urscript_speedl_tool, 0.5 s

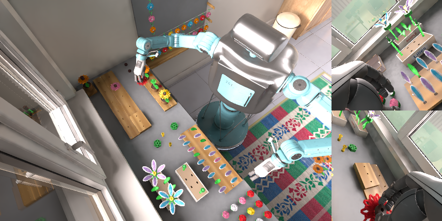R -190 1059 791, -1 100 -1, -44 -1 -90, 15, tips 15 32 124, 24 62 125, 6 62 125. L 404 1045 202, 0 100 0, 79 0 61, 28, tips 15 -25 124, 24 -68 126, 6 -68 125. Base. Camera 1248, -3 88 47, 100 3 0

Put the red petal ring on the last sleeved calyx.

speedl(in_tool([0.022, -0.071, 0.014, 0.00, 0.00, 0.00]), a=5) # right
rq_move(254) # right
set_thumb([0.001, -0.001, 0.001]) # right
set_index([-0.001, -0.003, -0.001]) # right
set_middle([0.000, 0.000, 0.000]) # right
speedl(in_tool([0.000, 0.000, 0.000, 0.00, 0.00, 0.00]), a=5) # left
rq_move(182) # left
set_thumb([0.000, 0.000, 0.000]) # left
set_index([0.000, 0.000, 0.000]) # left
set_middle([0.000, 0.000, 0.000]) # left
set_base([0.000, 0.000, 0.000])
